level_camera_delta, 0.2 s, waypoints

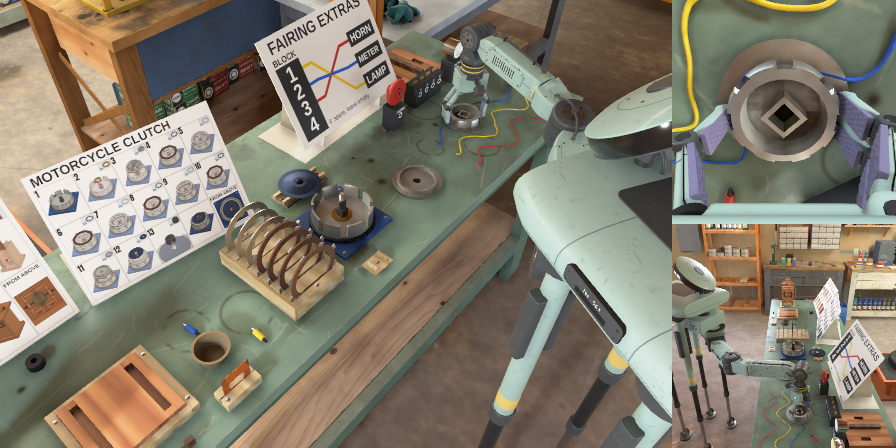R 362 999 1408, 0 100 0, -99 0 -16, 97. Base. Camera 1837, -1 72 70, 100 1 0

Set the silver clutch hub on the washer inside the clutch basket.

R500500500500500500486 B500500500
